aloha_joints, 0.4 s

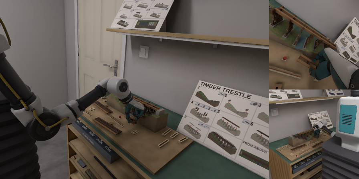R joints 17 6 95 -5 -76 17, 528 -298 54, 0 0 -100, 95 -30 0, 13, tips 15 28 124, 16 67 125, 7 43 67, -10 40 60, -21 40 54. Torso joints 410. Base. Camera -37 -742 462, 74 59 -32, 65 -76 9
[0.295, 0.110, 1.661, -0.080, -1.329, 0.299, 0.13, 0.015, 0.028, 0.124, 0.016, 0.067, 0.125, 0.007, 0.043, 0.067, -0.010, 0.040, 0.060, -0.021, 0.040, 0.054, 0.410, 0.000, 0.000, 0.000]

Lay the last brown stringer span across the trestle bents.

[0.305, 0.112, 1.677, -0.077, -1.355, 0.295, 0.00, 0.016, 0.042, 0.120, 0.018, 0.054, 0.121, 0.007, 0.044, 0.063, -0.010, 0.042, 0.056, -0.021, 0.041, 0.052, 0.410, 0.000, 0.000, 0.000]
